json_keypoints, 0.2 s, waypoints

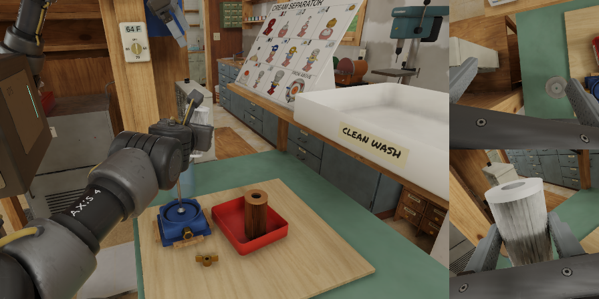R 514 -195 299, 46 87 -18, 86 -49 -16, 56. L 563 25 505, 49 15 -86, -33 -88 -34, 110. Base. Camera 351 -792 521, 34 84 -42, 92 -38 -3
{"right": {"points": [458.0, -298.8, 320.7, 480.9, -176.0, 305.2, 546.3, -213.5, 292.8]}, "left": {"points": [504.1, 7.2, 607.8, 540.8, -32.6, 482.5, 584.4, 81.8, 526.5]}, "base": [0.0, 0.0, 0.000]}

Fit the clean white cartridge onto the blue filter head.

{"right": {"points": [438.6, -315.3, 312.3, 434.8, -189.9, 308.4, 505.5, -209.4, 304.9]}, "left": {"points": [504.9, 7.1, 608.4, 541.3, -32.8, 483.0, 583.7, 82.3, 526.1]}, "base": [-0.1, 0.0, 0.000]}
